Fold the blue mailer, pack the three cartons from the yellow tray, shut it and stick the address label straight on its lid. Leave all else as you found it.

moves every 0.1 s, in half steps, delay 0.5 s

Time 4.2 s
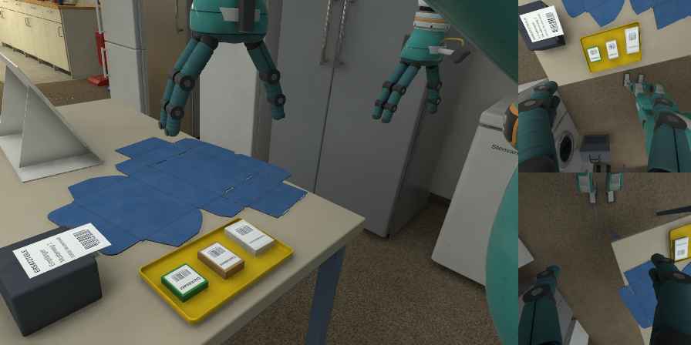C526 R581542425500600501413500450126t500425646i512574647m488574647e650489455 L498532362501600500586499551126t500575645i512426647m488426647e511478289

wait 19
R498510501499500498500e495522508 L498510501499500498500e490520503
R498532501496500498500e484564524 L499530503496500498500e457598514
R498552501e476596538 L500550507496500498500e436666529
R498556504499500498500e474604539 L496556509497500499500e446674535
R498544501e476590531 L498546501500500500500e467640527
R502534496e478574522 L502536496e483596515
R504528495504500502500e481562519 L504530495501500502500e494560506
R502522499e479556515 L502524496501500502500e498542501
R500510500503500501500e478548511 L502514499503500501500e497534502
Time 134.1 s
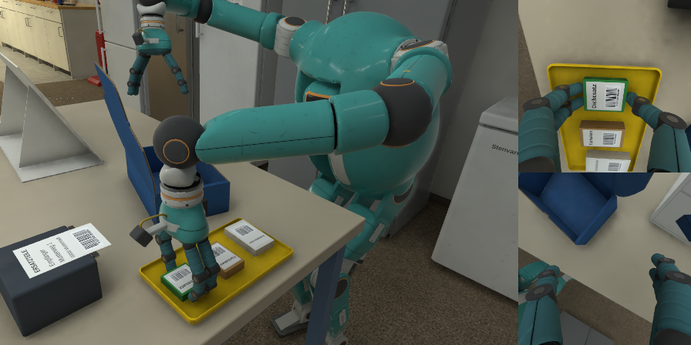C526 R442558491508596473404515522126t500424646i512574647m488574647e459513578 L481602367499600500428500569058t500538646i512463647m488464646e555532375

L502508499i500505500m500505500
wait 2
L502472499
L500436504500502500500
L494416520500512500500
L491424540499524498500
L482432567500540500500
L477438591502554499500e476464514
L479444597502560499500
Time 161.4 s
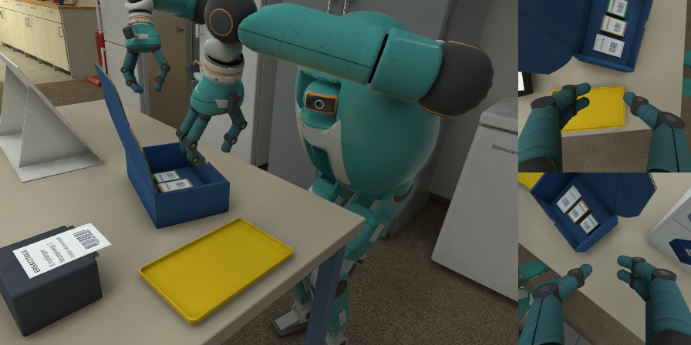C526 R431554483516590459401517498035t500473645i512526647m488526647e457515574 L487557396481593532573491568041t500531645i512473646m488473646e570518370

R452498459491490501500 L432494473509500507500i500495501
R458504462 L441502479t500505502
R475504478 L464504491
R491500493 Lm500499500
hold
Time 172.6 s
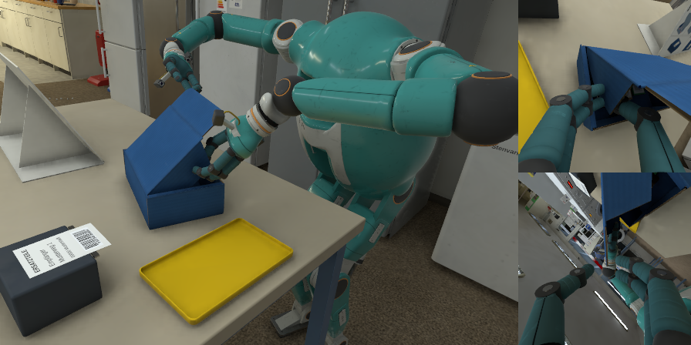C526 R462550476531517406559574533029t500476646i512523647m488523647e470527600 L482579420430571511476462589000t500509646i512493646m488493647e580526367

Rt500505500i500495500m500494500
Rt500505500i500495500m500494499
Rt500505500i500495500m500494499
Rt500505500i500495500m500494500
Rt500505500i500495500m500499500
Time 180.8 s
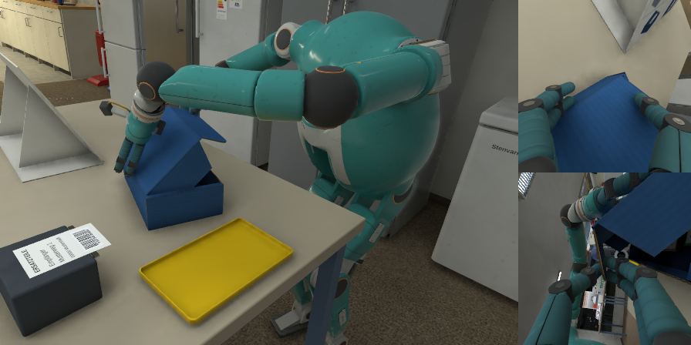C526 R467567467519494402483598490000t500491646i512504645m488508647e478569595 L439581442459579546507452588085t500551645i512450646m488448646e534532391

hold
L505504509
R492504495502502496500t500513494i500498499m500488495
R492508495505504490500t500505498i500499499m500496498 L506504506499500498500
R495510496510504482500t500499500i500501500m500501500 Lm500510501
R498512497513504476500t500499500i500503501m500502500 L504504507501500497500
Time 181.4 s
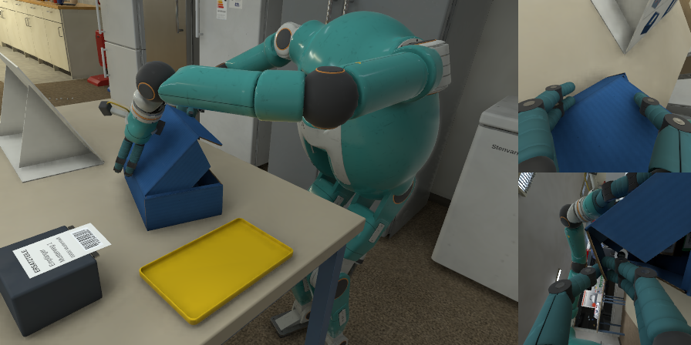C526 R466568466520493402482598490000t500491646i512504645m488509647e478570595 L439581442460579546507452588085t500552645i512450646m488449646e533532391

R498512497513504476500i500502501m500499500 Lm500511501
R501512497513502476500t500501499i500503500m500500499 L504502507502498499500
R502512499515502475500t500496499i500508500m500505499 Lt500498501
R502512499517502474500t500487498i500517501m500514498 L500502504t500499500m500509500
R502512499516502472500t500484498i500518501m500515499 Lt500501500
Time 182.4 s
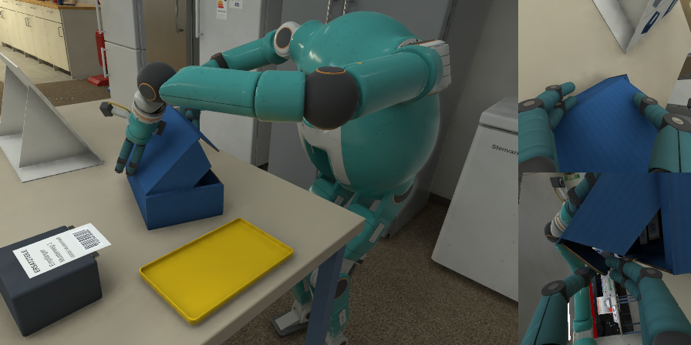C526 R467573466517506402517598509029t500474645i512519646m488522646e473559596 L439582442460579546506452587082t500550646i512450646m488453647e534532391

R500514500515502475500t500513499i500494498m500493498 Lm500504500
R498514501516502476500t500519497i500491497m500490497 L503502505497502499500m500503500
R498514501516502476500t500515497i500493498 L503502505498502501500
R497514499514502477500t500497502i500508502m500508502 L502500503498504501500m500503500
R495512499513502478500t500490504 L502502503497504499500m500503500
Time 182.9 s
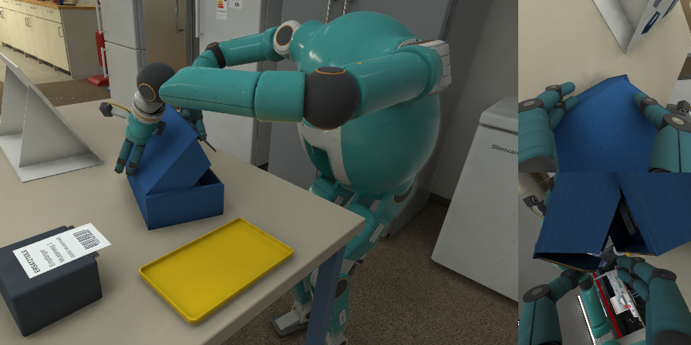C526 R468575467519514403539590520044t500464644i512524646m488526647e469550596 L440582442460579546506452587082t500551646i512450646m488453647e534532391

R496508500t500488504 Lm500502500
R497504499504500495500t500491503 L501502502500500500500
Rt500493502 L501502502m500502500
Rt500494501i500501500
Lm500501500
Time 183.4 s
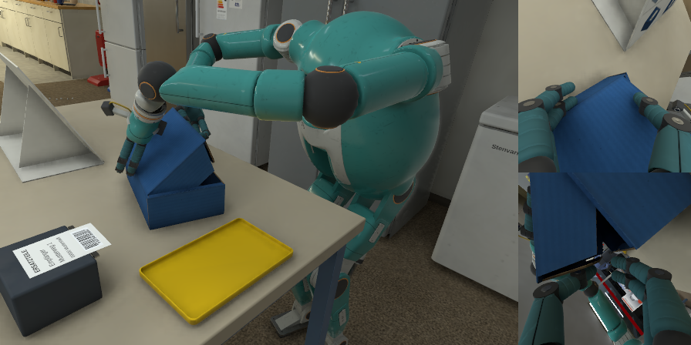C526 R468579467522522405557577530027t500477643i512521645m488522646e466544593 L440582443461580546509454588083t500551646i512450646m488452647e533532391

Rt500496500
R496502498t500497500 L502502503497502499500
R501512502498500501500t500498500 L503504505493506500500t500501499
R506522506t500499500 L506508506487510501500m500500499
R509528507499502503500 L506510506484510500500
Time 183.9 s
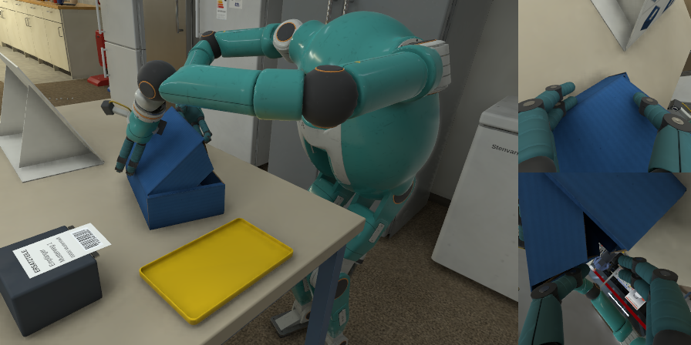C526 R468579467522523405560574532041t500469646i512527646m488528647e466543593 L440582443461580545509454588083t500551646i512450646m488452647e534532391

R506526506498502504500t500501500 L506510506484510500500t500501500m500499500
R506524506498500504500 L506510506486510499500
R506524506 L506510506486510499500m500499501
R505522504498502501500 L506512506486510499500t500500501
R504518502498502501500 L506512506487510498500
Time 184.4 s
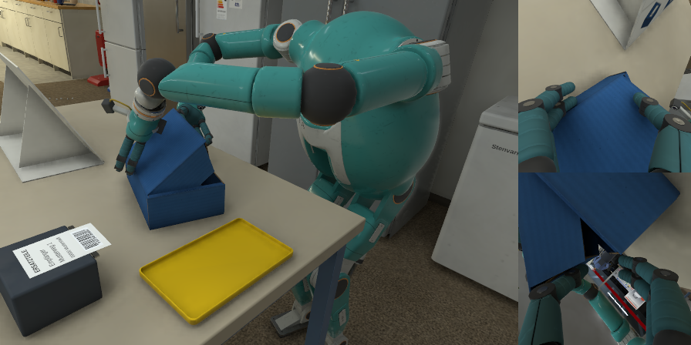C526 R469583468523523405559574532042t500469646i512528646m488528647e467547594 L440582443462582542513459590083t500551645i512450646m488452646e532530392

R501510502t500498500
hold
R497500499
hold
Rt500497500
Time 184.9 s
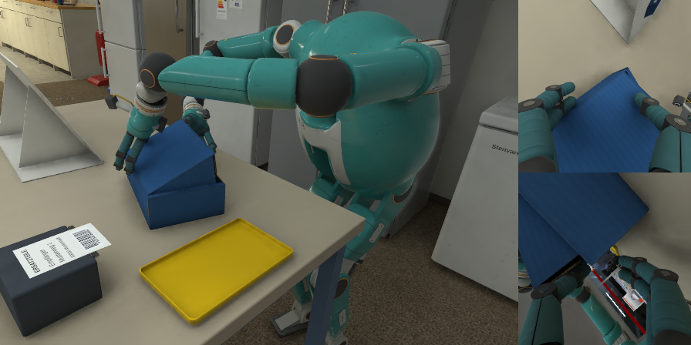C526 R472590469521522405557577530039t500471646i512528646m488528647e470553595 L441583444464586535520470593084t500551645i512450646m488450647e531528394

hold
L505510501495504499500
L507512503492504498500
R497498502 L507514503488506496500
R499494517 L508516505485508495500
R499488533t500496501e509472527 L506516506484508496500
R490476546e514460536 L505514504484506496500e487484517
R481466554t500500501 L503512501484506496500
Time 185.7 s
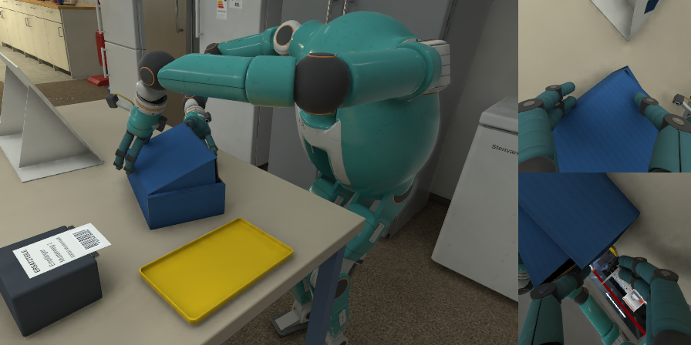C526 R472590470521522405557577530039t500472645i512528646m488528647e470553596 L441583444465587534520471594084t500551646i512450646m488450647e530527395

R470456555t500502500 L501508502484504496500
R463452555 L502512503484504493500
R459446553t500502499 L501510502484504493500
R462448546 L501510502484502493500t500499500
R478466525 L501512502484502493500t500498500
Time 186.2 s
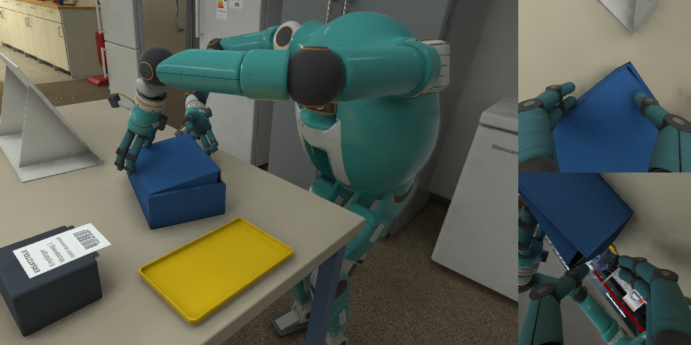C526 R471587478521522405557577530042t500468646i512528646m488528647e474545603 L442585444469591526523481595085t500552646i512450646m488450647e527524398

R492490507 L501514502485502495500
L502514499489502497500
L502516499t500498501
hold
Lt500497501
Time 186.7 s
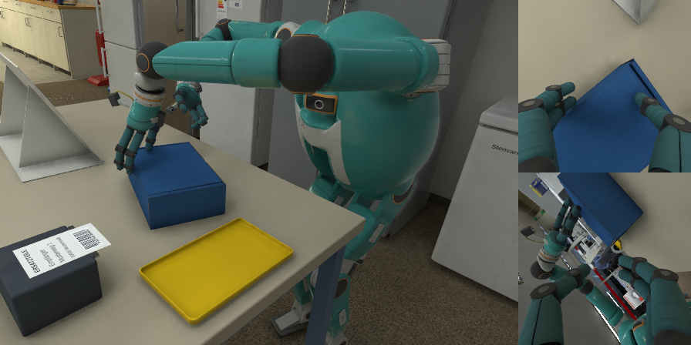C526 R461573492521522405557577530039t500471645i512528646m488528647e479530610 L442586445474595515524491597085t500552645i512450646m488450647e524521404

hold
Lt500497501
R498498497502498503500t500504500i500496500m500495500 L502512499
R491490489512486521500t500505500i500495500 L502492499t500497501
R482482478524472539500m500494500 L502466499t500497501
R479478473529468548500t500505500i500495500m500494500 L499444498496500500500t500499500
R479480473530468550500t500504500i500495500 L502438492494500501500t500497499i500504500m500503499
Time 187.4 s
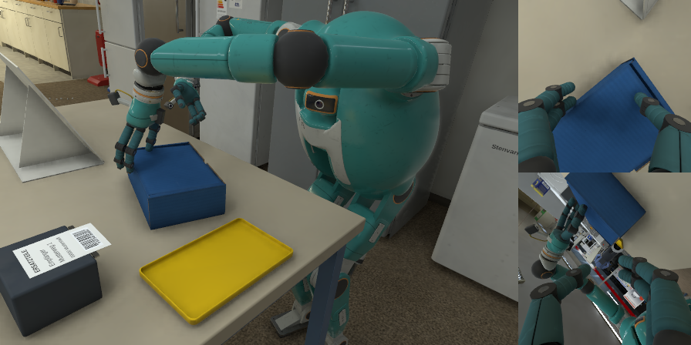C526 R461573492521522405557577530039t500471645i512528646m488528647e479531610 L442585445476596513525494597085t500552645i512450646m488450647e523521405

R478482476530468550500t500507498i500494499m500494498 L512440453476508507500t500490499i500512500m500511500
R477480474531468551500t500502500i500498500m500499500 L522442412454516513500i500512500m500512500
R480480470531468551500t500505499i500496499m500495499 L528448395447518516500t500492500i500512500m500512500
R480480470528468551500t500499501i500501501m500501501 L528456392445518517500t500492500i500512500m500512500
R479480473528468551500 L528476392444518515500t500489500i500512500m500512500
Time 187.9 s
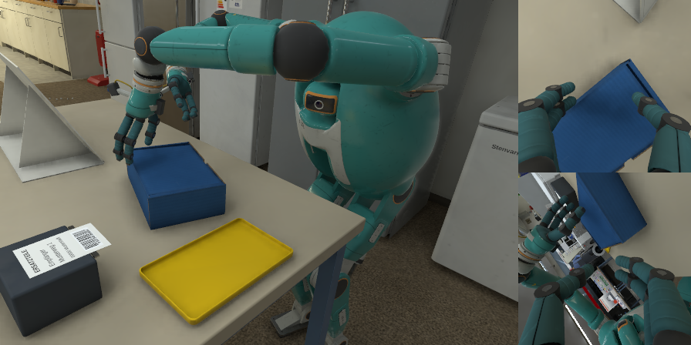C526 R458569487529545416525582552026t500477645i512522646m488521647e471525601 L442577444476597510525496597082t500549646i512450646m488450647e523515406

R481480472530468550500e467474426 L528500395445518514500t500489500i500505500m500505500e547478462
R482480471530468550500m500502500 L528528395447518516500t500495500i500505500m500505500e542496461
R482480471530468550500t500499500 L528548392445518517500t500499500i500501500m500501500e536514462
R482480471529468548500 L528560392447516516500t500495499i500506499m500506499e531530463
R484482473527470545500 L525556401450516514500t500498500i500502500m500502500e526542466
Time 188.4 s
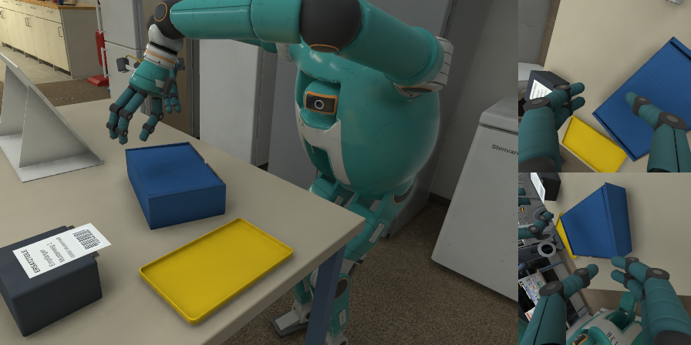C526 R452564480521578442470562572018t500482645i512518646m488517646e460521584 L448563419462588473536541584052t500536645i512467647m488467647e535501395

R492490484516482527500 L516538441467512508500t500494499i500505499m500505499e514530480
R499496494503494510500 L505510481t500500501i500499500m500499500e507512491
R499500503 L498498501t500501500m500499500e500500500
R499502503500500500500 Le498502501
Lt500501500
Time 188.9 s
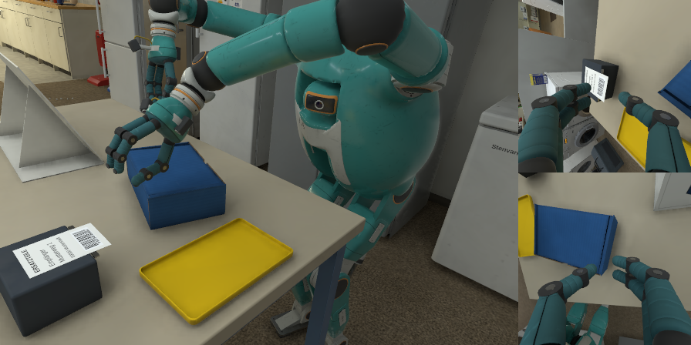C526 R447559473493595469429517568022t500480645i512519647m488519647e454514563 L455573388443559442537581546035t500527645i512475646m488474646e545506384

hold
hold
hold
hold
hold
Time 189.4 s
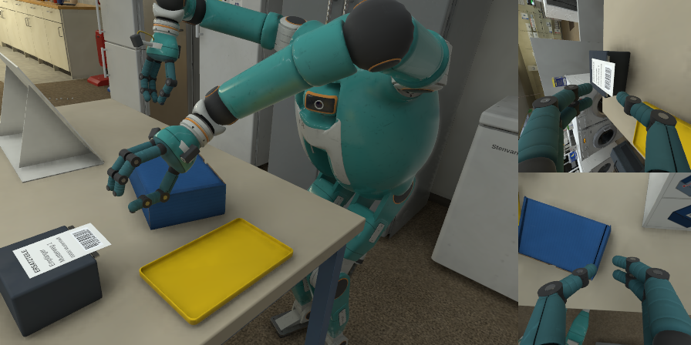C526 R446558472486595473424507565022t500480645i512519647m488519647e454513562 L456576383440552439537586536035t500526645i512475646m488475646e546508384

L490518492
L480534482
L472540473
R500500500 L469536467t500496500i500503500m500503500
L470530469i500504500m500504500
L475522473t500495500m500504500
L479516477t500495500i500504500m500504500
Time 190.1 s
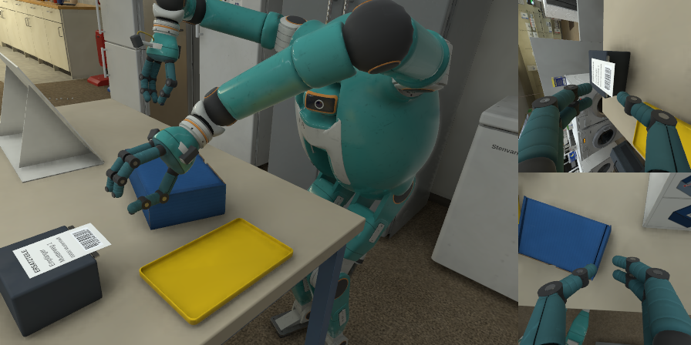C526 R446558472487595473424507565022t500480645i512519647m488519647e454513562 L455578382440552439537586536035t500526645i512474646m488475646e544511384

L484510484t500495500i500504500m500504500
L492506491t500495500i500504500m500504500
L498502497t500495500i500504500m500504500
L499498498t500495500i500504500m500504500
Lt500495500i500504500m500504500
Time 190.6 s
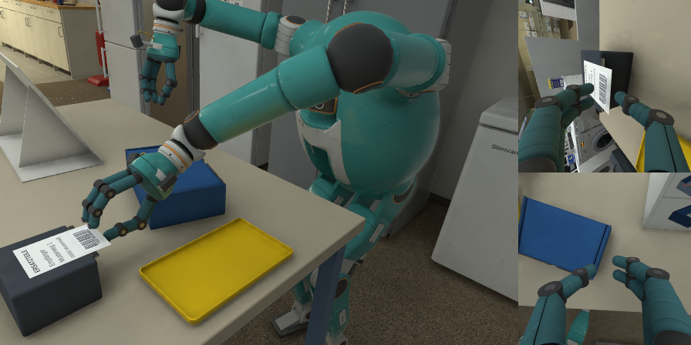C526 R446558472487595473424507565022t500480645i512519647m488519647e454513562 L447587374440552439537586537027t500522645i512478646m488478646e541517386

Lt500495500i500504500m500504500
L500498500t500495500i500504500m500504500
Lt500495500i500504500m500504500
L500498500t500495500i500504500m500504500
Li500504500m500504500
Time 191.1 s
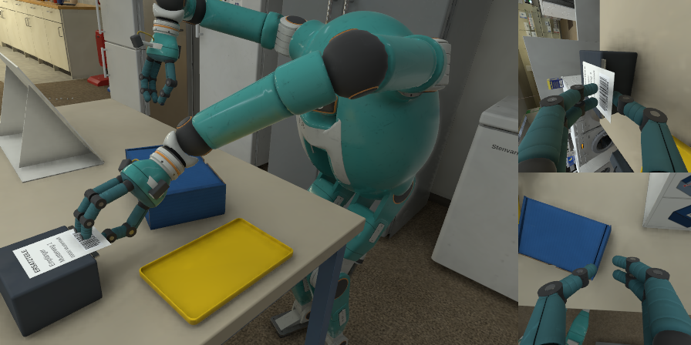C526 R446558472487595473424507565022t500480645i512519647m488519647e454513562 L445587372440552439537586537013t500514645i512484646m488484646e540518386

Li500504500m500504500
Lt500498499i500501500m500501500
Lt500493496i500503498m500504498
Lt500489494i500507496m500507496
Lt500488494i500509496m500509496
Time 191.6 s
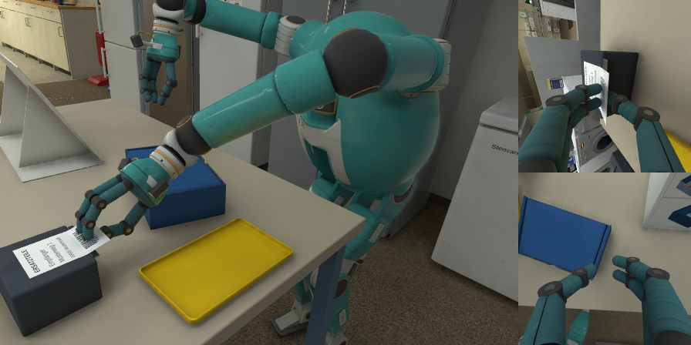C526 R446558472487595473424507565022t500480645i512519647m488519647e454513562 L445587372440552439537586537000t500507645i512489646m488490646e540518386

hold
L503496505t500490495
L508492509
L513486513
L515482514m500509496
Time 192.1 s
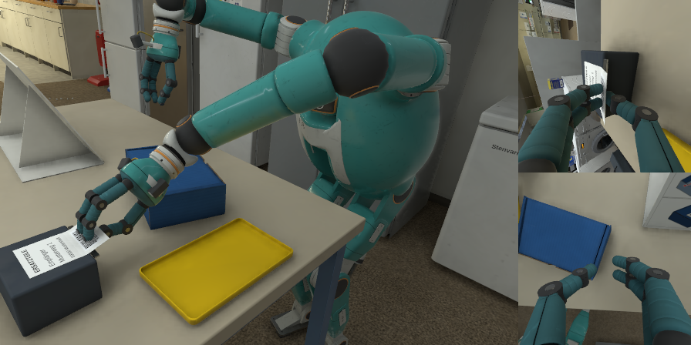C526 R446558472487595473424507565022t500480645i512519647m488519647e454513562 L445587372440552439536586537000t500505644i512491646m488491646e540518386

L516476516
L518472522500498500500
L522460524
L523446523e515460498
L516428516e521448499
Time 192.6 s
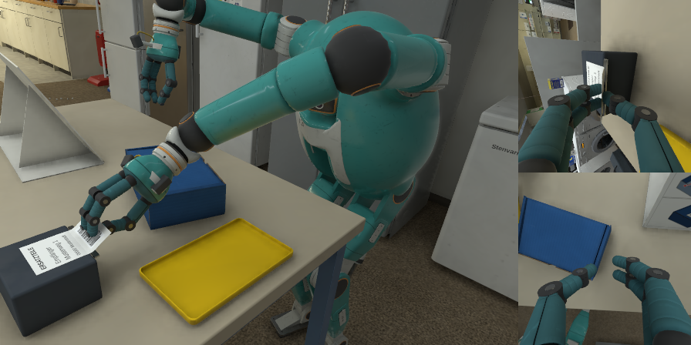C526 R446558472487595473424507565022t500480645i512519647m488519647e454513562 L447585374440552439537586536000t500504644i512491646m488491646e542515385

L511414510e522448501
L506404506e524446502
L505410504e524452504
L501442502
L501486502
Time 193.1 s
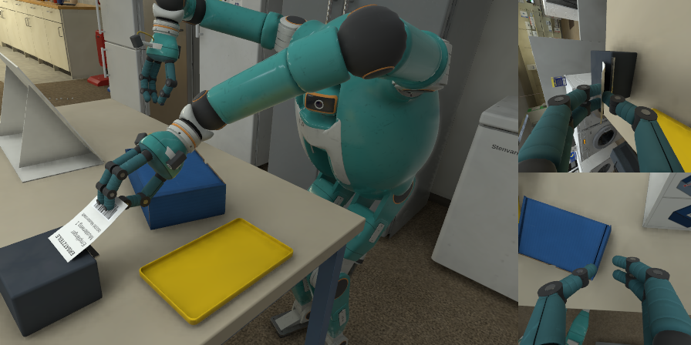C526 R446558472487595473424508565022t500480645i512519647m488519647e454513562 L453574380440552439536586537000t500504644i512491646m488491646e546506384

L497496499
hold
hold
hold
L505506551500508500500
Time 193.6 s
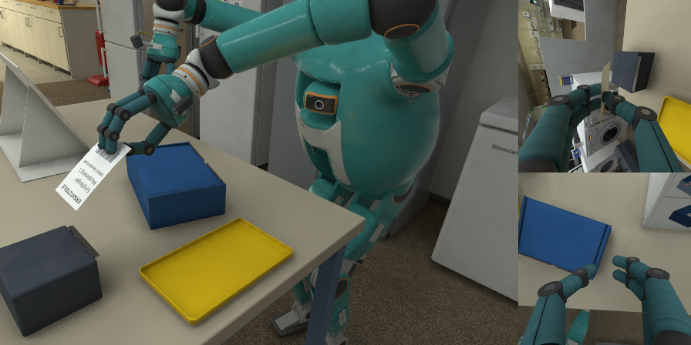C526 R446558472487595473424507565022t500480645i512519647m488519647e454513562 L454553381440552439537586537000t500504644i512491646m488491646e551496384

L511510603500514500500
L513510623500516500500t500492496i500509496
L512510621500518500500
L511512619501518502500e461494535
L513512618501516502500e458490542
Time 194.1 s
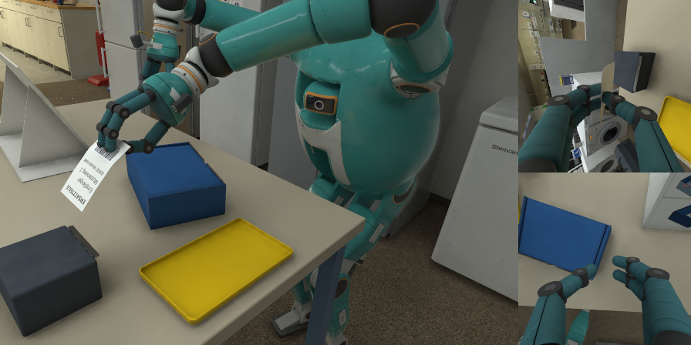C526 R446558472487595473424507565022t500480645i512519647m488519647e454513562 L454553382440552439537586536000t500504644i512491646m488491646e550496385

L512510621500516500500
L512512617499516498500
L511516608500516500500
L509522593500514500500
L506536557502510499500
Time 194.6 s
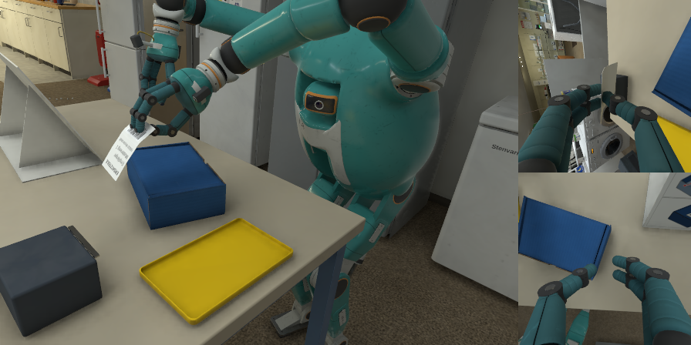C526 R446558472487595473424507565022t500480645i512519647m488519647e454513562 L458556416430551450541586530000t500504644i512491646m488491646e540494394

R500502493502502499500t500503500i500497500m500497500 L504546526
R500508458509512495500t500505499i500495499m500496499 L511544510
R501516420515524491500t500502500i500497500m500497500 L517534509501500497500
R502518403519528489500t500506498i500494498m500495498 L521530508503500493500
R504518402519528489500t500500501i500501500m500500501 L522530510503500493500
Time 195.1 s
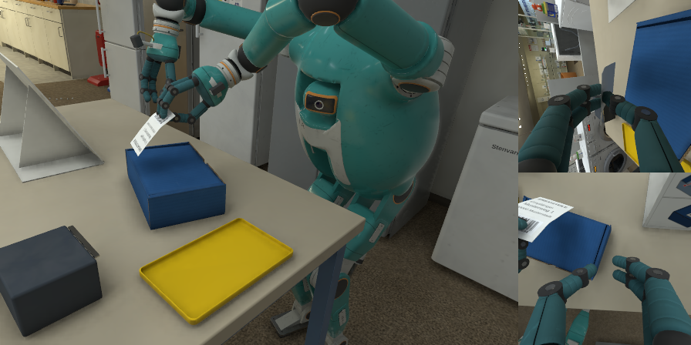C526 R446558472487595473424507565022t500480645i512519647m488519647e454513562 L461563446424551461546586523000t500504644i512491646m488491646e528497407

R502518403517530490500t500499501i500501500m500501501 L519530512502500496500
R503522407518528491500 L517532509502500496500
R509538434513522494500 L514534508502500496500
R516552465507514496500 L513534506
R509538488 L508520505
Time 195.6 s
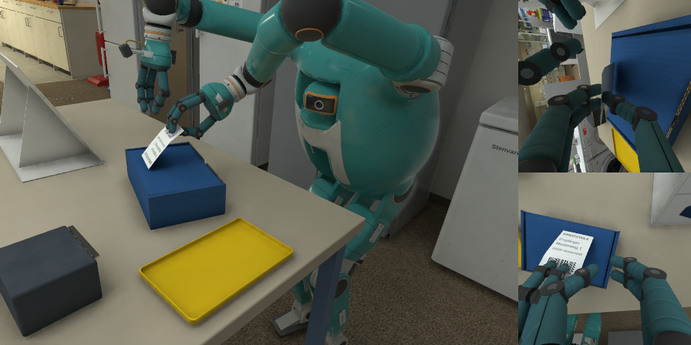C526 R447561455491599487437505577012t500485644i512514646m488514646e454514533 L465572448425554462548584525000t500504644i512491646m488491646e525503408

R502512499500502500500 Lt500492497m500510496
R500500500 L500500500
hold
hold
hold
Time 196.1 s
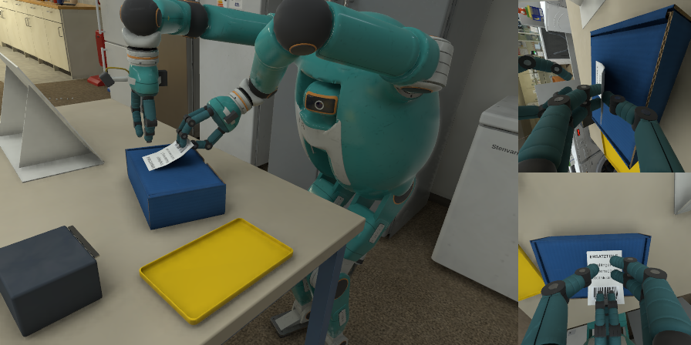C526 R449571438498600501454498589015t500483646i512515646m488516647e462519511 L469581450427557463551582526000t500504644i512491646m488491646e522508409

R505522504
R510544508
R510550508
R505540504
R502530503
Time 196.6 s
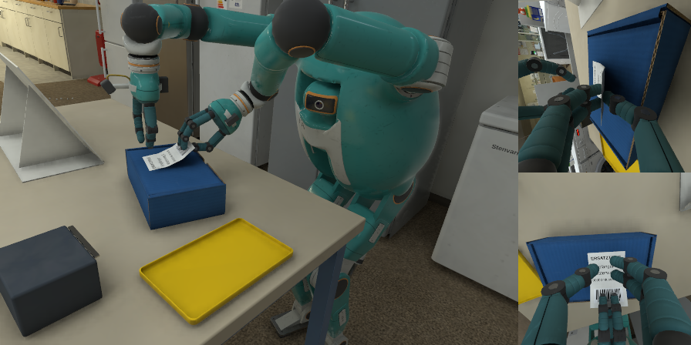C526 R449572437497600501454498589015t500483646i512515646m488516647e462519511 L469581450427557463551582526000t500504645i512491646m488492646e522508409

R501522502
R500512500
hold
hold
R498510501 Lt500494497i500507497m500507496
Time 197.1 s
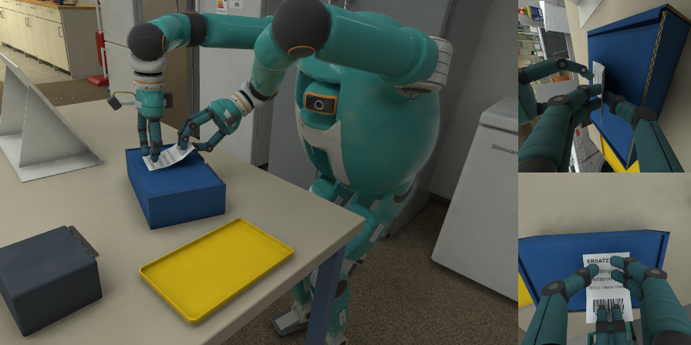C526 R451582439497600501454498589015t500483646i512515646m488516647e460524513 L469581450427557463551582526000t500504645i512491646m488492646e522508409

R498512501t500498501 Lt500498499i500502499m500503499
Rm500500499 L496494498t500501500i500499500m500499500
R499512503t500497501 L492490495t500502500i500498500m500498500
L491488496t500503500i500496500m500497500
Rt500496501 L496492498501500497500t500505500i500495500m500495500
